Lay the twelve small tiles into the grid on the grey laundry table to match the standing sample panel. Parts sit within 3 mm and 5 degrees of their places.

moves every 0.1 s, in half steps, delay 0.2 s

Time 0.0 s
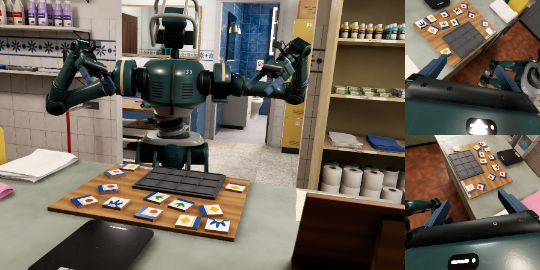C514 R406540559556562445452471417110e337566613 L544534537432568473459495591110e597541610

hold
B503501494
B511505480
B520509462
B528513448
B532514441
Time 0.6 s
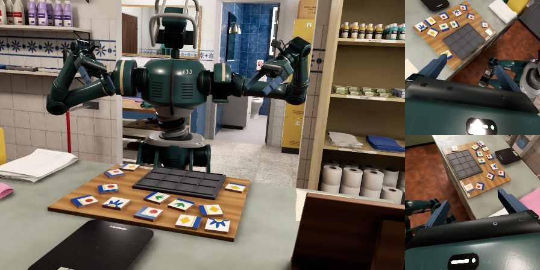C514 R404540559554562443448471419110e337566614 L541534531431568475463495593110e598541605

B532514441
B528511449
B520508464
B509504483
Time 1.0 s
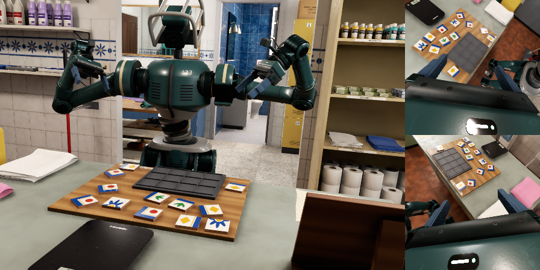C514 R397540557543562435435471429110e340566622 L528534506428568488479495598110e596541571

hold
hold
hold
hold
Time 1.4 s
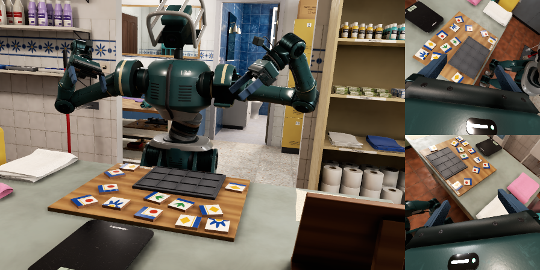C514 R395540557540562433432471432110e342566626 L523534499427568491484495599110e593541556

hold
hold
R500504500 L500502500
R500514500e500514500 L500514500e500514500
R500530500e500530500 L500532500e500532500
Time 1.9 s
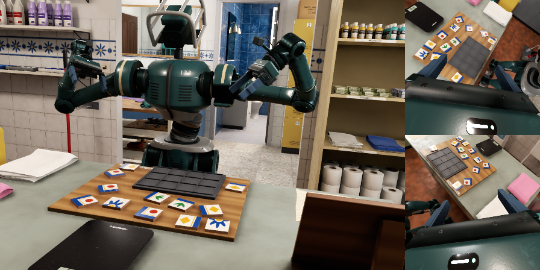C514 R395540557540562433432471432110e342566626 L523534500427568491484495599110e593541557

R500540500e500540500 L500542500e500542500
R500540500e498538500 L500538500e500540498
R500528500e498528500 L500528500e500532498
R500512500e498510500
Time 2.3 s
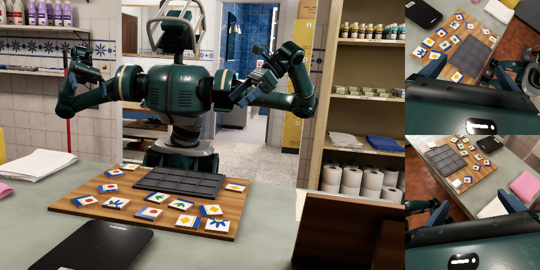C514 R395547557540562433432471432110e342572626 L523541499427568491484495599110e593547557

R500502500e500502500
hold
hold
hold
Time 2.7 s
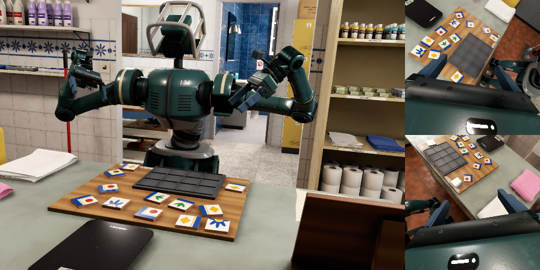C514 R395549557540562433432471432110e342575626 L523543499427568491484495599110e593551556

E503501
E521503
E548508
E571511
E576512
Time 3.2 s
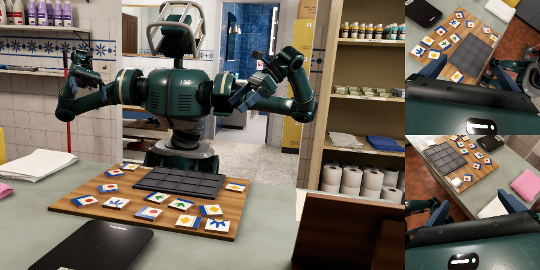C514 R395550557540562433432471432110e342576626 L523544499427568491484495599110e593551557

E558509
hold
hold
hold
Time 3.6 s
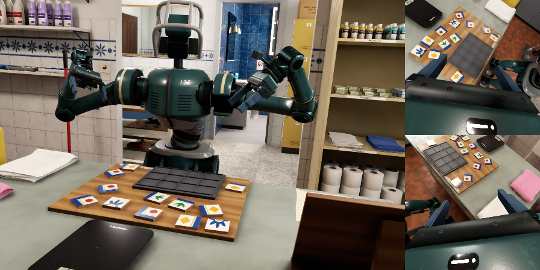C514 R395550557540562433432471432110e342576626 L523544499427568491484495599110e593551557

hold
hold
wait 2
L494504497
L479518491
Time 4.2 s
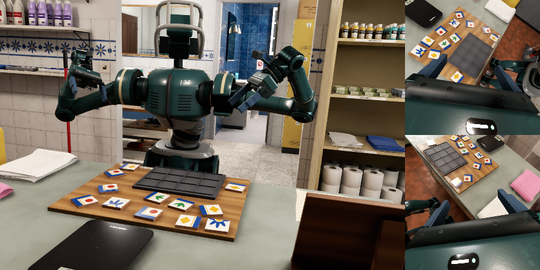C514 R395550557540562433432471432110e342576626 L523544499427568491484495599110e593551557

L450542480502502500500
L418566474504506498500e473524459
L386586475504508498500e460534447
L361600486502510500500e450540442
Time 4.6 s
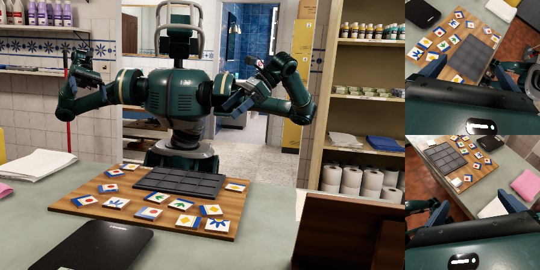C514 R395550557540562433432471432110e342576626 L516550497427568493485494599110e591553554

L339608503500514502500e439546438
L328606528496518504500e429550439
L325598552493522507500e422548445
L336584574493524509500e423546455
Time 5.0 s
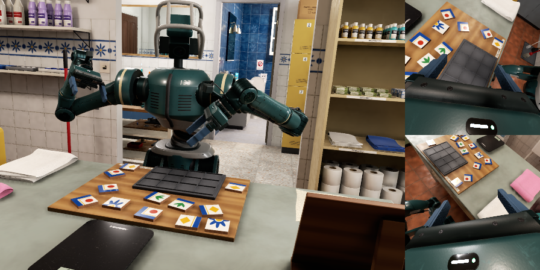C514 R395550557540562433432471432110e342576626 L485571495427568501494493600110e581561541

L355566586495524511500e426540463
L381548587495520511500e435532472
L413532574495516509500e450526482
L446518552497512508500e469518490
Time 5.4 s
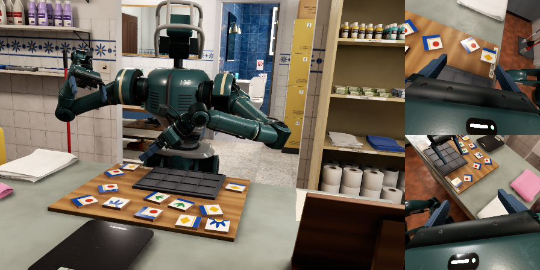C514 R395550557540562433432471432110e342575626 L451588512423563511512497599110e564571531

L475508525
hold
hold
L500502502500500500460
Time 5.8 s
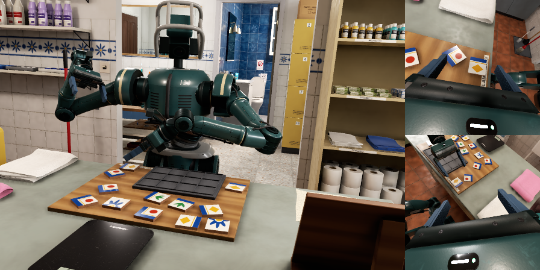C514 R395550557540562433432471432110e342575626 L441591521422560515519500598110e556575528

L490510515500500500460
L480522530500500500461
L475534537
L478538536
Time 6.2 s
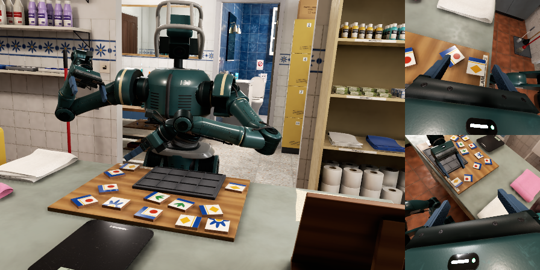C514 R395550557540562433432471432110e342575626 L439594524422560515519500598087e555576528

L485526522500502500500
hold
hold
hold
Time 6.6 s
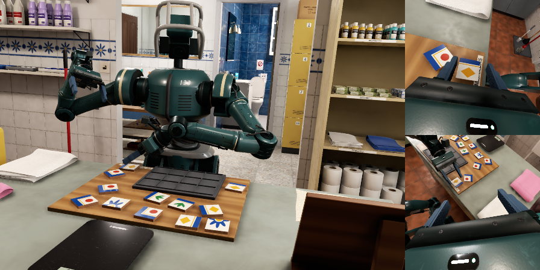C514 R395550557540562433432471432110e342575626 L436599529422560516519500598066e553579529

hold
L500510496500498500500
L499520494502498500500
L499522494
L498516498
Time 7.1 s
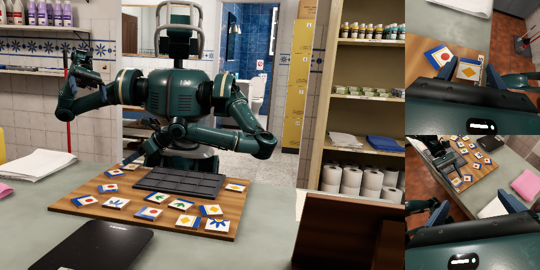C514 R395550557540562433432471432110e342575626 L436600529422560515519500598066e553579529

L500512500
L500508500
hold
hold
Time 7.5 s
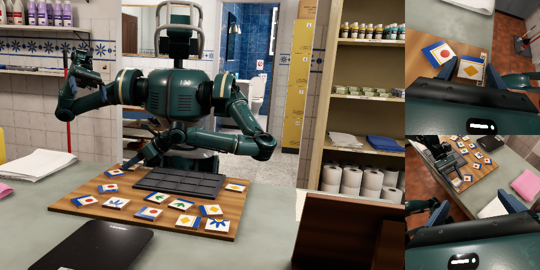C514 R395550557540562433432471432110e342576626 L436604528422560516519499598066e553581530

L500500500500500500481
hold
hold
hold
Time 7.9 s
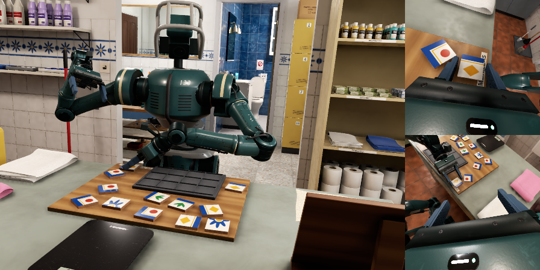C514 R395550557540562433432471432110e342576626 L436604528422560515519499598058e553581530

L500496500
L500478500
L502458498500498500504
L511464491500490500500
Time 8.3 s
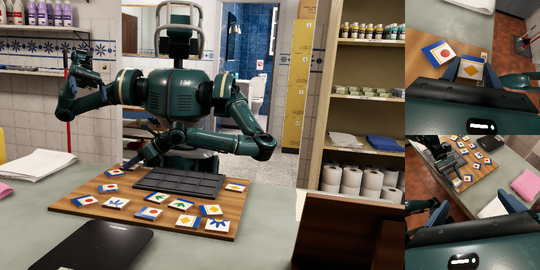C514 R395550557540562433432471432110e342576626 L436602528422560515519499598054e553581530

L522482480500482500500
L532492471502472500500
L540492466502466498500
L543490463502464498500
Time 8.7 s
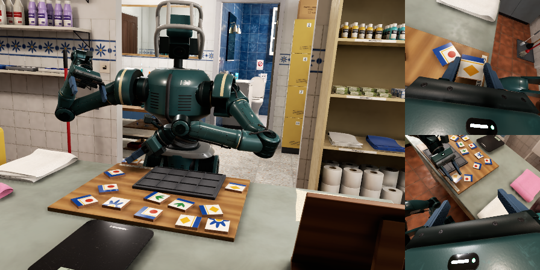C514 R395550557540562433432471432110e342576626 L439597525421560508509499600054e555578530

L543492461500464498500
L543494463500462500500
L545492463502462500500
L545494463502464498500
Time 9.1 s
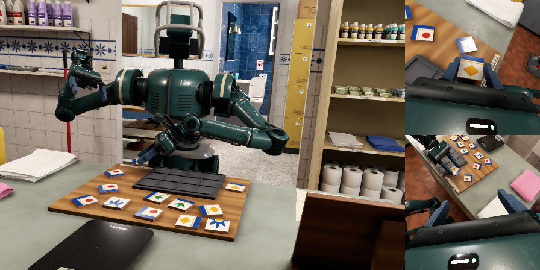C514 R395550557540562433432471432110e342576626 L448595517422561487482498598054e563577533

L545496463502464498500e522492515
L543498463500462500500e520496514
L545498461500462500500
L545500463502464500500
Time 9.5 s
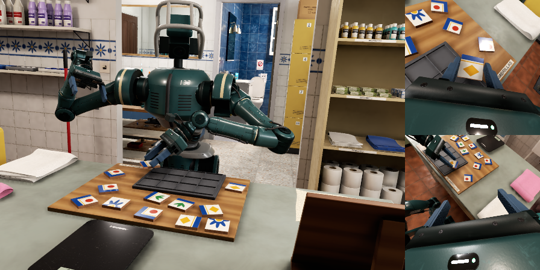C514 R395550557540562433432471432110e342576626 L458594509429562467455497589054e569576537

L545502463502464498500
L543502463502462498500
L545504463502462500500
L545504463502464500500
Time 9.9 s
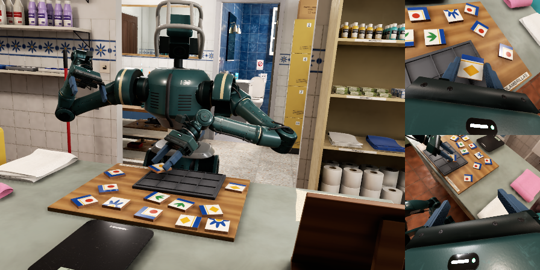C514 R395550557540562433432471432110e342576626 L468594500441563449432496574054e572576540

L545504463500464500500
L545506463500464500500
L545506463502462500500
L544506465502462500500e493502495
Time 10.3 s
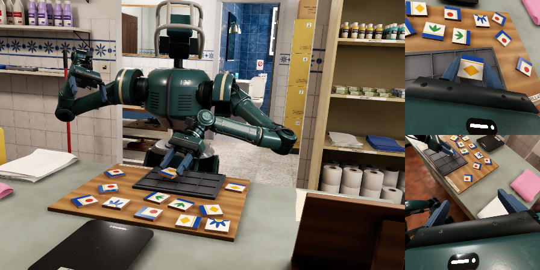C514 R395550557540562433432471432110e342576626 L477595492457563435415495552054e573578541

L542508467502464500500
L533506474502474500500
L522504482500482500500
L511502491
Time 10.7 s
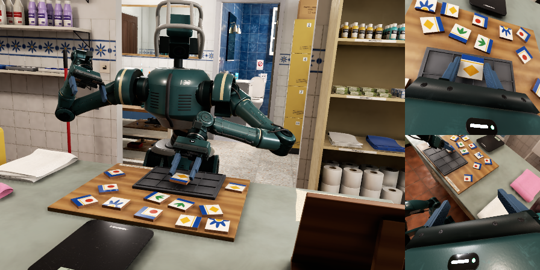C514 R395550557540562433432471432110e342576626 L486597485475564427404494528054e571579541

hold
hold
hold
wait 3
L504508498502498500500
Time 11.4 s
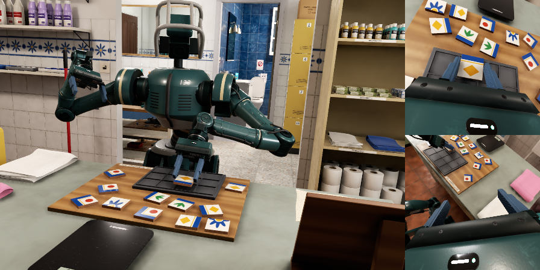C514 R395550557540562433432471432110e342576626 L488597483479564426403495522054e571580541

L508516499
L506516499
L502510500
L500504498
L502502496
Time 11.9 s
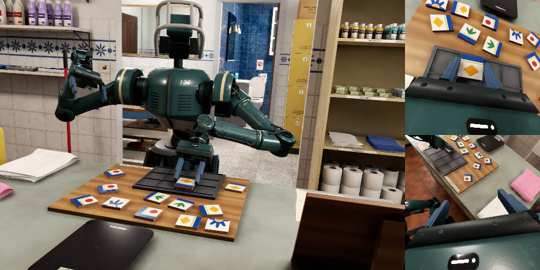C514 R395550557540562433432471432110e342576626 L490600483480565426402494522054e572580542

L502502496
L502504498500498500510
L502502498500498500508
hold
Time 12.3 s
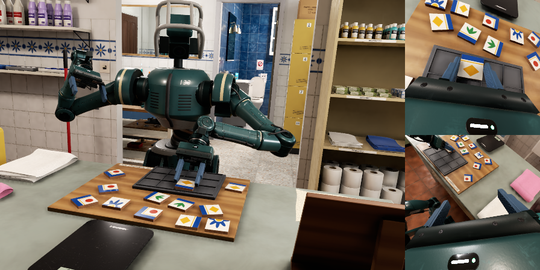C514 R395550557540562433432471432110e342576626 L490601483480565426403494522054e572580542

L500500500
hold
hold
L500488502
L500476496
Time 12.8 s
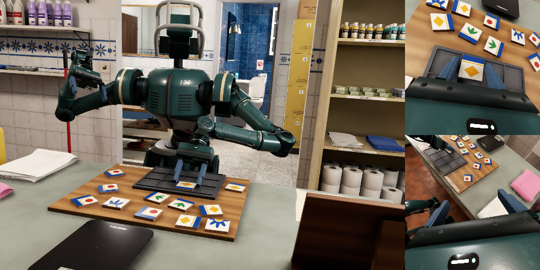C514 R395550557540562433432471432110e342576626 L490601482480564426402494521062e572580542

L501476472498500500500
L505484442496498500500
L508488414494498497500
L510490396492498497500
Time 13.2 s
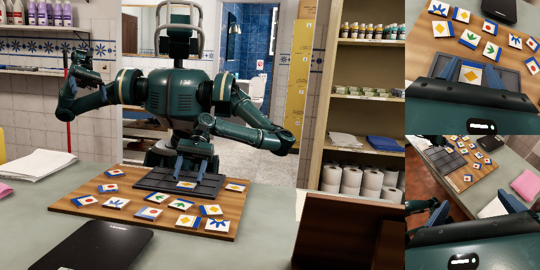C514 R395550557540562433432471432110e342576626 L490597478480564426402495521062e571579541

L511496389492498497500e473490473
L511502389492496499500e469492472
L513508389490496499500
L511514392490498497500
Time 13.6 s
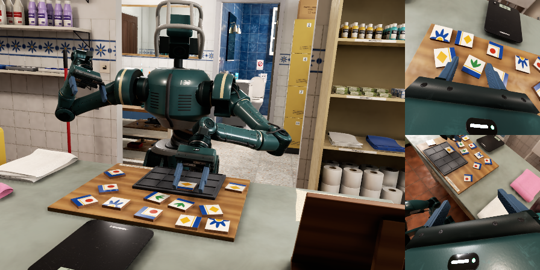C514 R395550557540562433432471432110e342576626 L492596453484560422402497519062e564577534

L508514416
L504512446496500500500
L503506474496500500500
hold
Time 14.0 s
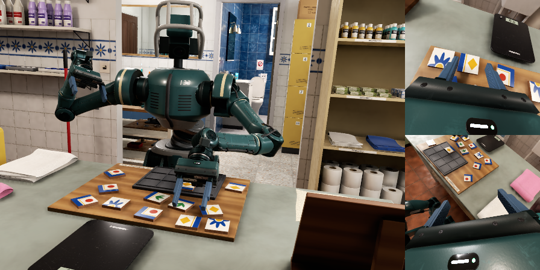C514 R395550557540562433432471432110e342575626 L494598436485557419402499518062e558577531

L500500500
hold
hold
L501510494
L501520490500498500500
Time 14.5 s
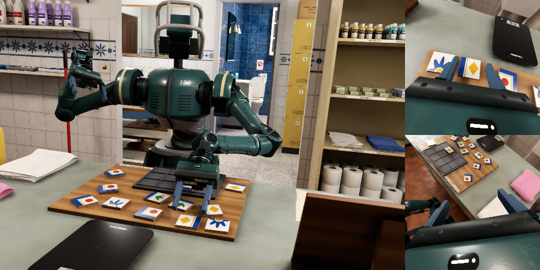C514 R395550557540562433432471432110e342576626 L494599434485556418402500518062e557577530

L499522490
L499518494
L500512498
L500508500
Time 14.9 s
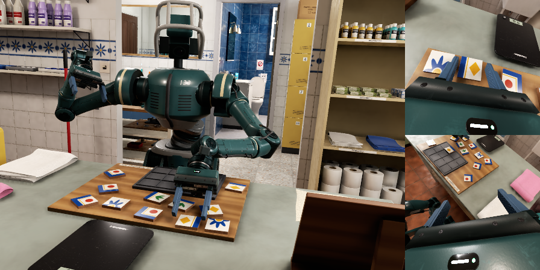C514 R395550557540562433432471432110e342576626 L494602432486556418401500517062e555579530

L500504500
hold
hold
L500500500500500500485
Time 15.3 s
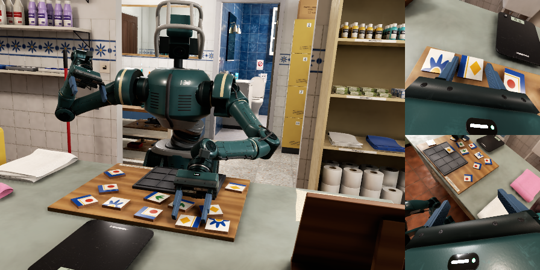C514 R395550557540562433432471432110e342576626 L494604432486556418401500517062e555579530

hold
hold
hold
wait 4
L500488500
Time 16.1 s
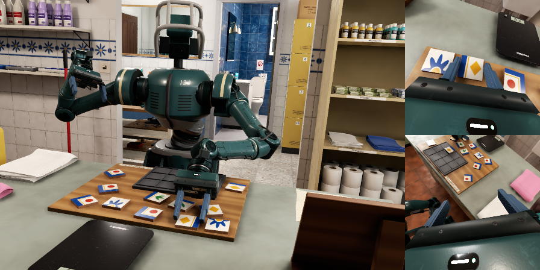C514 R395550557540562433432471432110e342576626 L494604432486556418401500517054e555579530

L500464500500500500504
L499458506500506500500
L494474517502514502500
L489490529502524502500
L485492539502534500500
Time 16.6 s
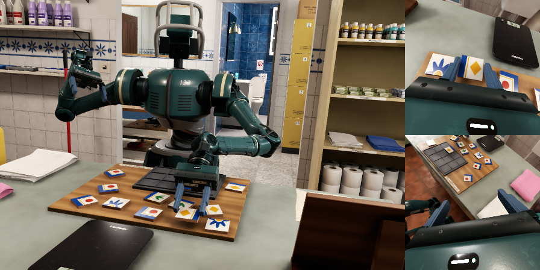C514 R395550557540562433432471432110e342576626 L494598433484556419402500520054e557577530

L483492544500538500500
L481490546502540500500
L481492546502540500500
L483492544502540500500e535474514
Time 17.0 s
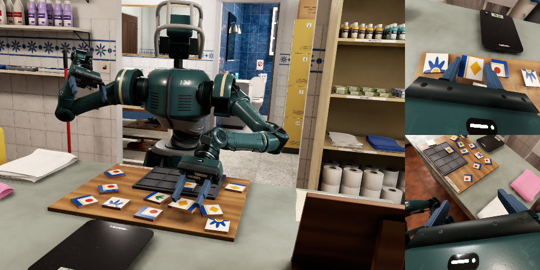C514 R395550557540562433432471432110e342576626 L491596440467556425408499540054e564575533

L483494546502538500500
L483494546502538500500
L481496546502540500500
L481498546502540500500
